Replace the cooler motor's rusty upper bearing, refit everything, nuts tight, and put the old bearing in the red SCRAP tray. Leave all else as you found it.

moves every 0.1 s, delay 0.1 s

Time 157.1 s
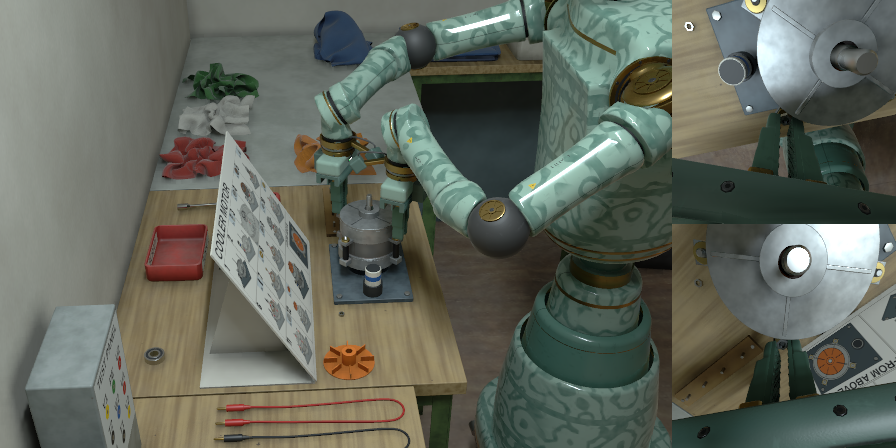C532 R500712597500600500470500404009e540651658 L528712573499600500530500595009e560666508

hold
R500499500500500500500
hold
hold
R500499501500509501505 L501499499500509500505
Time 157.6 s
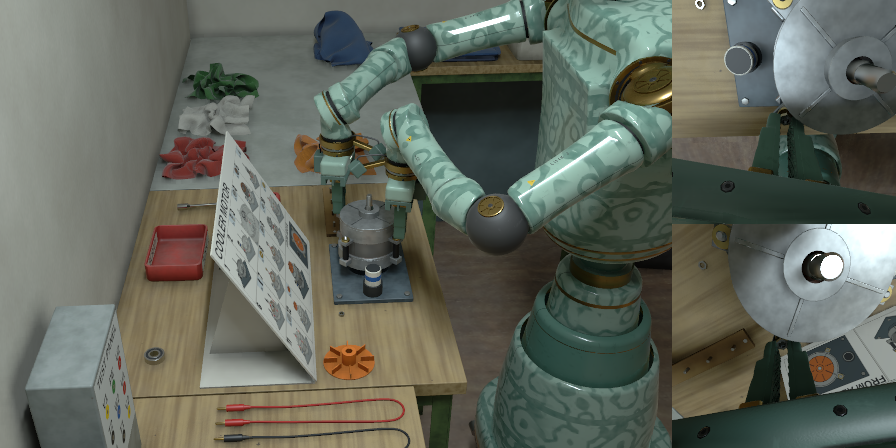C532 R499712597501600500481500402009e540651658 L528712573500600500519500598009e559665508

R500499502501520500500 L501499499500520500500e503507501
R501499502501536500500 L500500498499536500500
R502500502500551500500e498490504 L498500498499551501500
R503500502500557500500 L498499498499557501500
R503499502500555499500 L498499499499554500500e505511504
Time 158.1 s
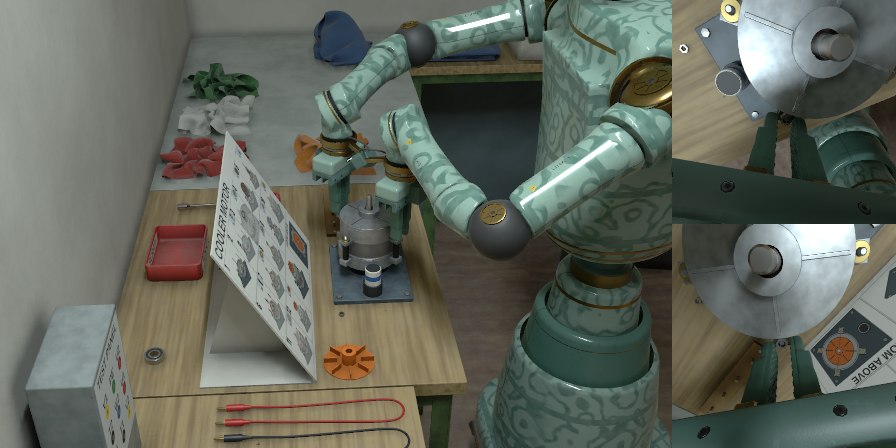C532 R500712598500600500434500425014e539649659 L528712572500600500566500575014e561668509

R503500501500534499500 L499500499500534500500
hold
hold
R501499500500500500500
hold
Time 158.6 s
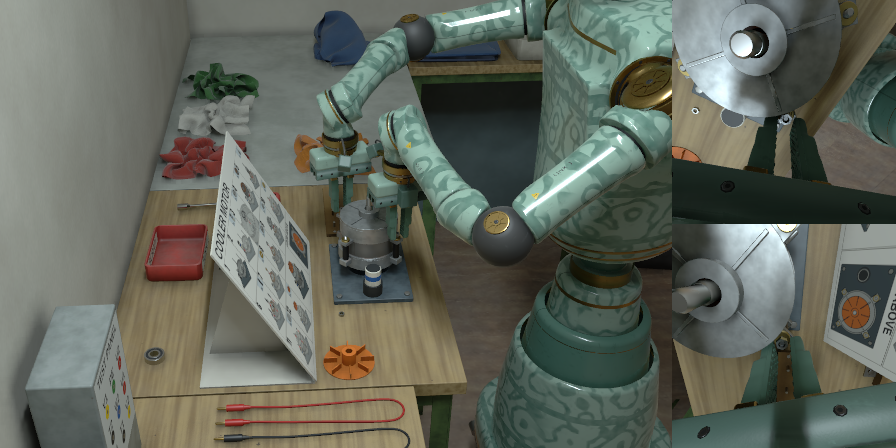C532 R500712598500600500405500468014e539646660 L527712572500600500595500532014e562672510

hold
R499499500500491500493 L501499500500492500493
R499499500500480500500 L502499501500481500500
R499500499500464501500 L502500501500464500500
R498500498500450501500 L503500502500449499500e496491497
R498500497500443500497 L502500502501443499497
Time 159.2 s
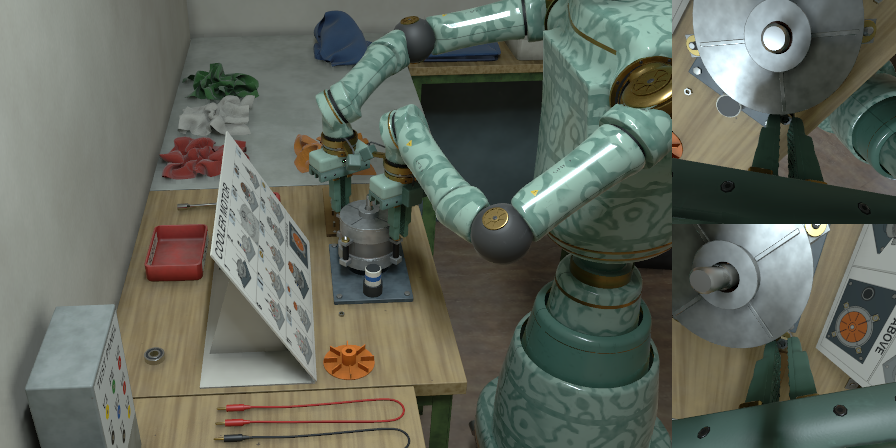C532 R500712598500600500420500440009e539648659 L528712572499600500580501560009e561669509

R499500497499446500500 L502500502501446500500
R499500498499467501500 L501500501500467500500
R500500500500488501500 L501500500500488500500
hold
hold
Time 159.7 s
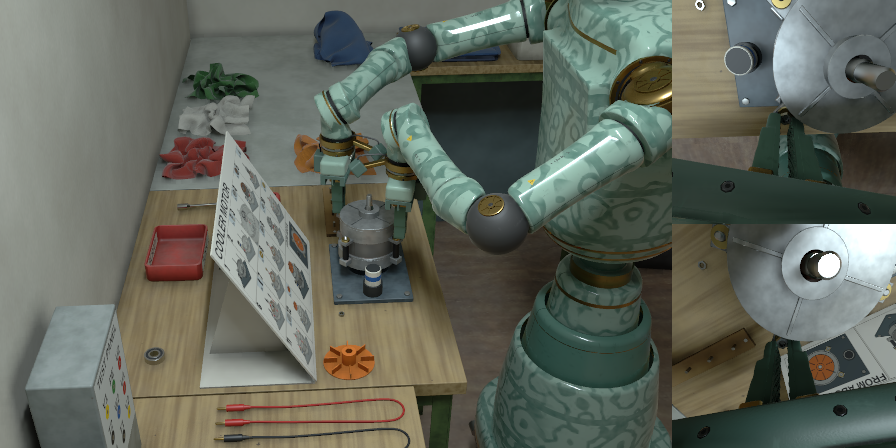C532 R499712597500600500481500402009e540651657 L528712573499600500519500598009e559665508

R500500501500509500505 L500500499500509499505e502505501
R501500501500520500500 L500500499500520500500
R501500502500536500500 L500499499499537500500
R502499502500551500500e498490503 L499499498499551500500e504509503
R503499502501557499500 L498500498500557500500
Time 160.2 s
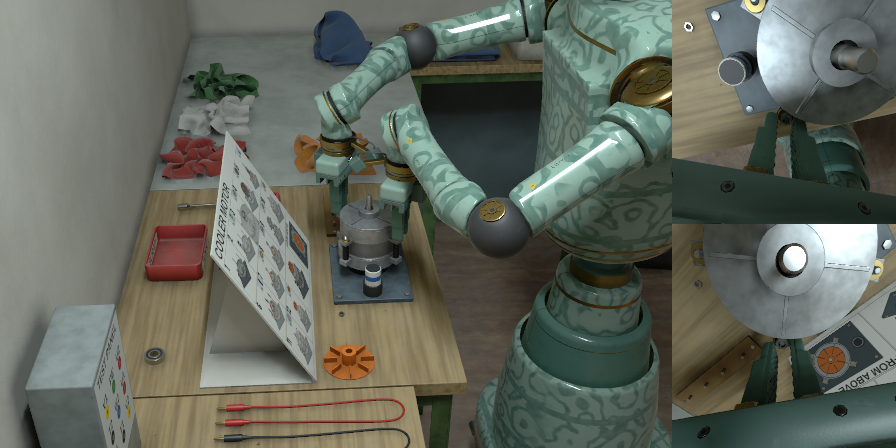C532 R499712597500600500460500408014e539650658 L528712572500600500540500592014e560667508

R503499502501554499500 L498499498500554501500e505512504
R502500501500533500500 L499499499499533501500
R501499501500511500500 L500500500499511500500
L500500500500502500500
R501499499500500500500
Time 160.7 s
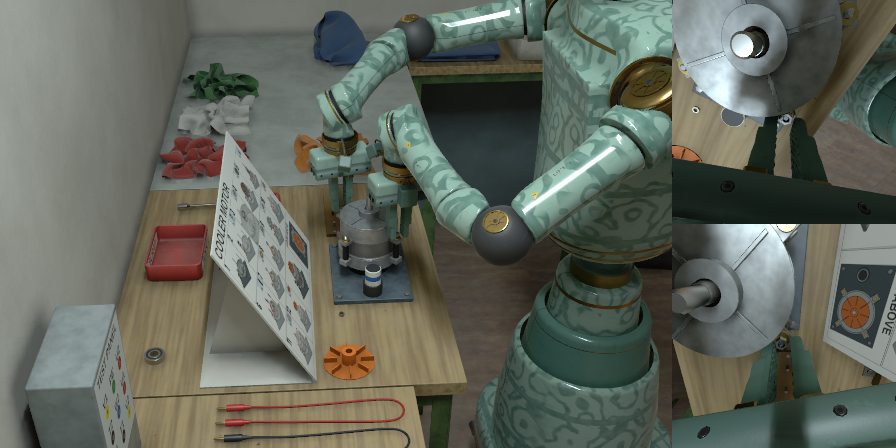C532 R500712599500600500405500468014e539646659 L527712572500600500595500532014e562671510

L501499500
R500500500500498500493 L501499500500498500493
R500500500500491500500 L501499501500491500500
R500500499500481500500 L501500501500481500500
R499499498499465500500 L502500501500465500500
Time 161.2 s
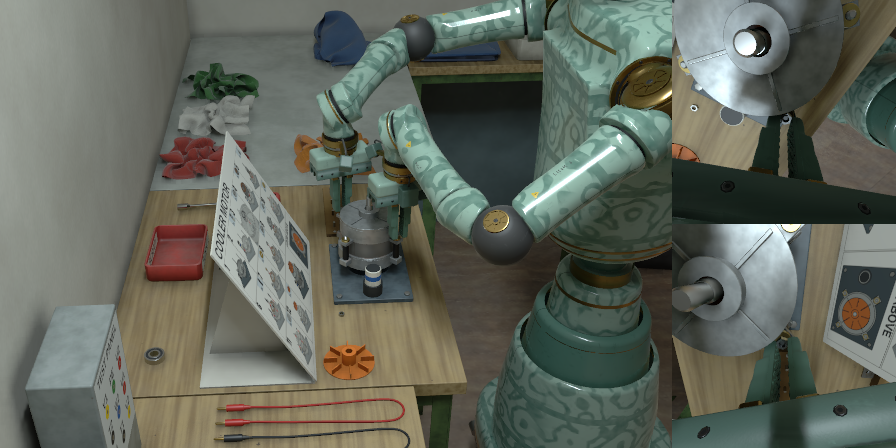C532 R500712598500600501407500463009e539647659 L527712572500600500593500538009e562671510

R498499498499449501500 L503500502500450500497e496492497
R498499497499442501497 L502500503501443500504
R499499497499446500500 L502500503501445500500
R499499498499467500500 L501500502501467500500
L501500500500489500500
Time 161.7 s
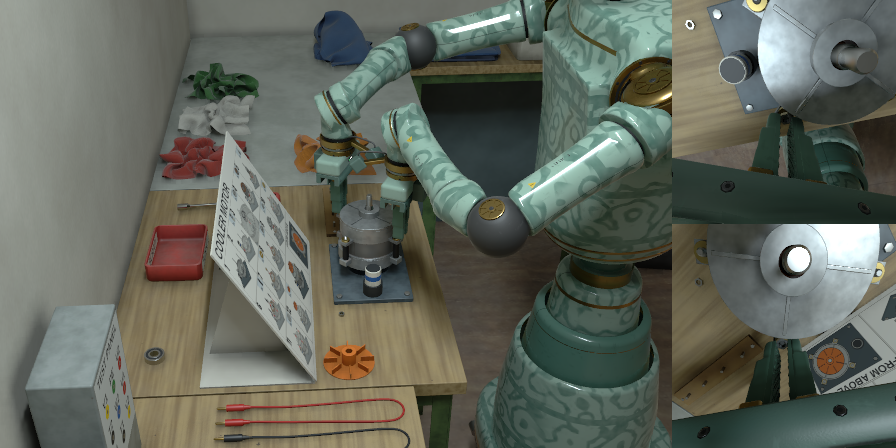C532 R499712597501600500471501404009e539651657 L528712573499600500529501596009e559665508

L501500500500498500500
R500499500500500501500
hold
hold
R500499500500509500505 L500500500500509500510e502505501
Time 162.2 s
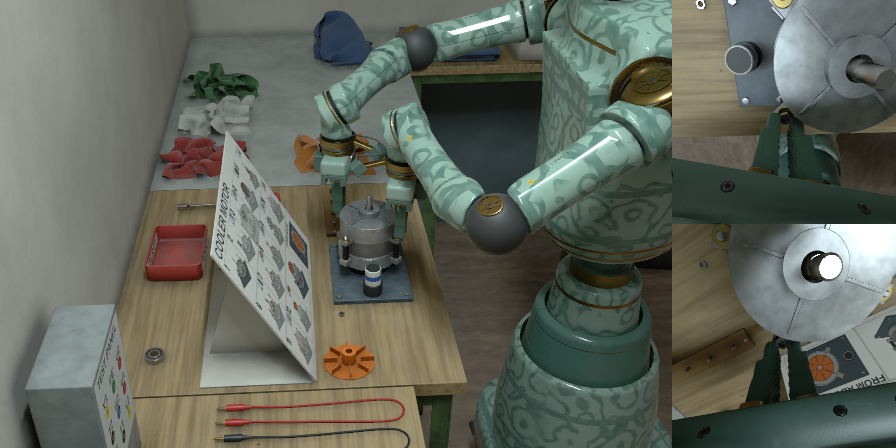C532 R499712597500600500481500402009e540651657 L528712573499600500519501598009e559665508

R500499501500520500500 L500500499500520500505
R501500502500536500500e498492502 L500500498500536500500
R503500502500550500500 L499499498499550500500
R503499502501557499500 L498499498499556500500e505512505
R503500502501554499500 L498499498499554500500
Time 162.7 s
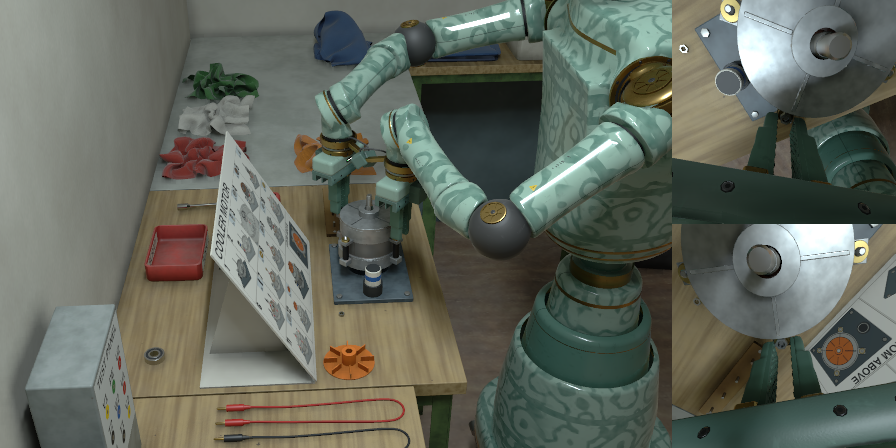C532 R500712598500600500434500425014e539648659 L528712572500600500566500575014e560668509

R502500501500533500500 L499500499500534500500
R501499501500511500500
hold
R501500500500500500500
hold
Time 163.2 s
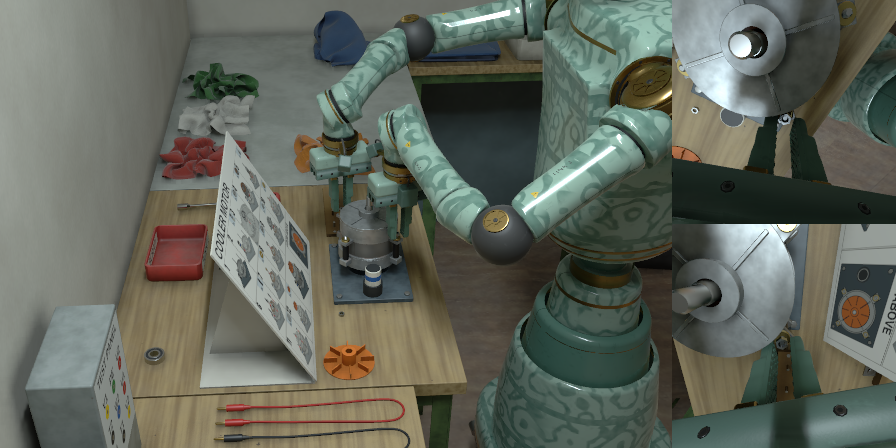C532 R500712598500600500405500468014e539646659 L527712572500600500595500532014e562671510

hold
R500499500500491500493 L501499500500492501493
R499499499500480500500 L501500500500481500500
R498499498500464500500 L502500501500464500500e497494498
R498499498499450500500 L503500502500449500500
R498499497499443501497 L503500502501443500497e496490497
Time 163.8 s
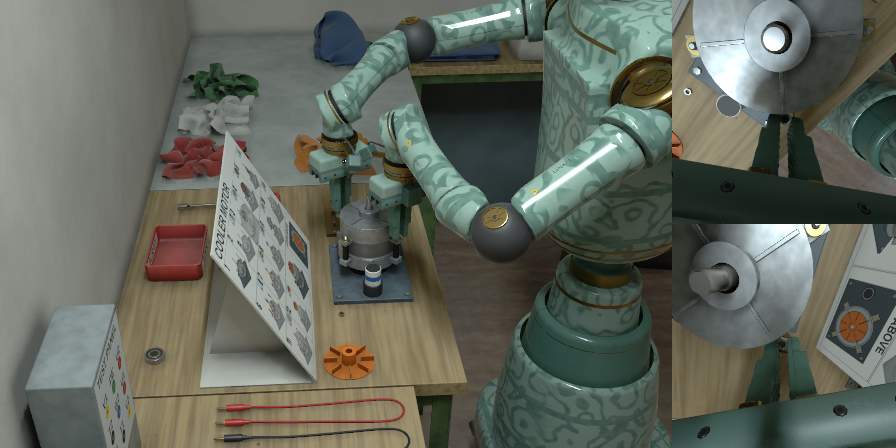C532 R500712598500600501420501441009e539648659 L528712572500600500581501559009e561669509

R498499497499446501500 L502500502501446500500
R499499498499466501500 L501500501501466499500
L501500500
R500499500500499500500 L501500500500499500500
hold
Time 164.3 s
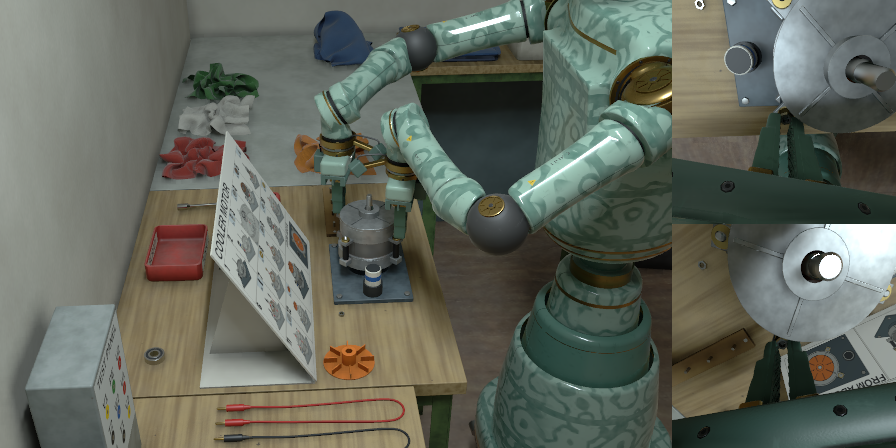C532 R499712597500600500481500402009e540651657 L528712573500600500519500598009e559665508

hold
R500499500500509501505 L501500499500509500505
R500499501500520500500 L500500499500520500500
R502499502500536500500 L499499498499536500500e503509503
R502500502500550500500e497490504 L499499498499550500500
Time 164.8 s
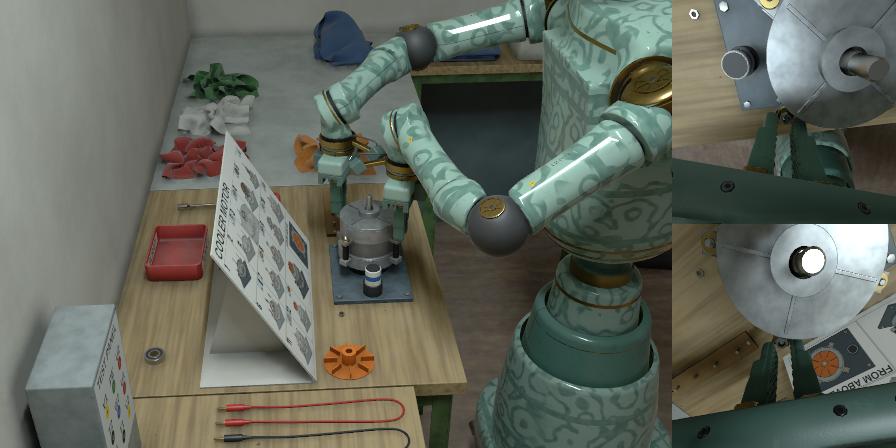C532 R499712597500600500466500406014e540651658 L528712572500600500534500594014e560666508

R503500502500556499500 L499500498499556500500
R503499502500554499500 L498499498499554501500
R502499501501534500500 L499499499500533501500
R501499501 L500499500500512500500
R501500500 L500500500
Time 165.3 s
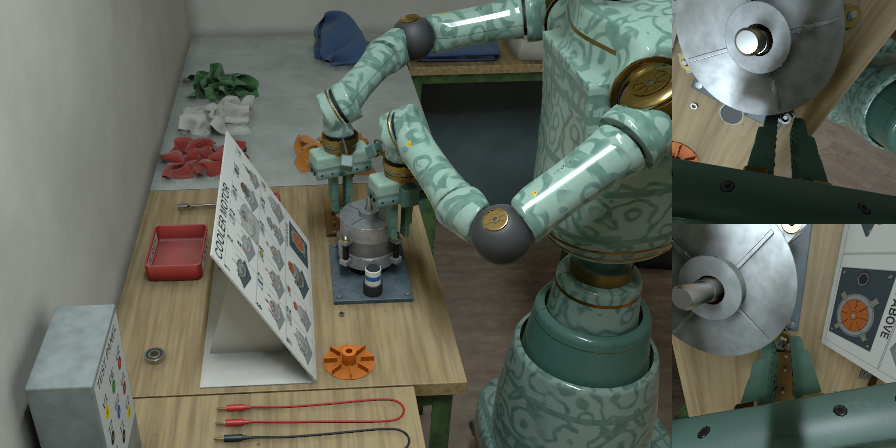C532 R500712598500600500406500467014e539646659 L527712572499600500594501534014e562670509

Le501503502
hold
hold
R500499500499492500493 L501499500500491500493
R500499500499481500500 L501499501500480500500
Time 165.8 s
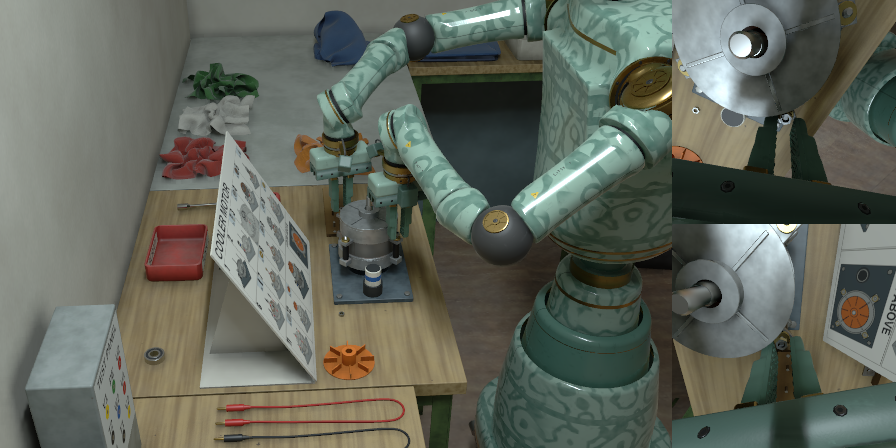C532 R500712598500600500405500468014e539646659 L527712572500600500595500532014e562671510

R498499499500464500500 L502499501500464500500
R498499498500449500500 L503500502501449500500e497492497
R498499498499443501497 L502500503501443500497
R498499498499446501500 L502500503501446500500
R499499498499467501500 L501500502500466500500
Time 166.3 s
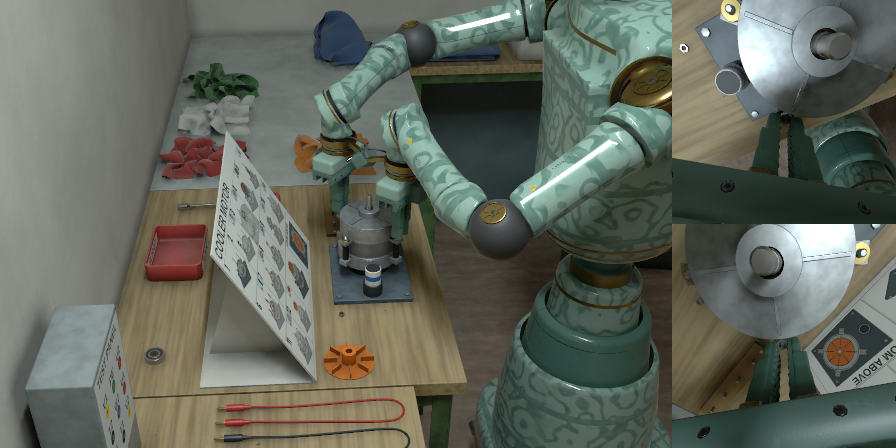C532 R500712598501600500452500412009e539650658 L528712572500600500548500588009e560667508

R499499499500489501500
hold
hold
R500499501500509500505 L500500499500509500505e503506501
R500499501500520500500 L500500499500520500500
